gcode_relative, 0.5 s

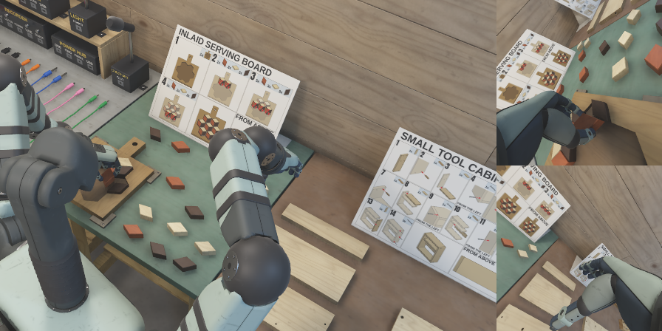R 504 -61 335, 0 0 -100, 100 0 0, 81, tips 13 -10 103, 18 89 104, 3 90 105, -11 90 102. L 393 384 59, 1 -1 -100, -95 32 -1, 15, tips 13 -20 104, 13 -58 105, 5 -38 52, -9 -36 47. Base. Camera -114 -440 1145, 55 40 -73, 67 -73 10

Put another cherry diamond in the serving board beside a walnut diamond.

T2 G91 G1 X1.8 Y-1.0 Z0.0 A0.0 B0.0 C0.0 S0.1
